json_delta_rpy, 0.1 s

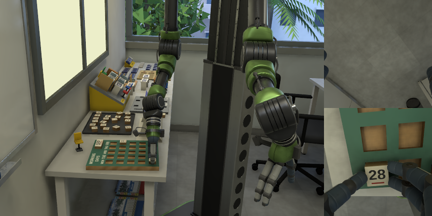R 348 -16 39, 0 0 -100, -64 -77 0, 25, tips 0 -22 144, 12 20 146, -12 20 147. L 442 594 234, 0 0 -100, -100 0 0, 126, tips 0 75 145, 12 -74 147, -12 -74 147. Base. Camera 1198 956 720, -64 -69 -33, -74 67 3

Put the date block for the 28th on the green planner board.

{"right": {"grip": 0.09, "thumb": {"thumb_x": 0.0, "thumb_y": -5.5, "thumb_z": 2.0}, "index": {"index_x": 0.0, "index_y": 4.1, "index_z": 1.2}, "middle": {"middle_x": 0.0, "middle_y": 4.1, "middle_z": 1.9}}}
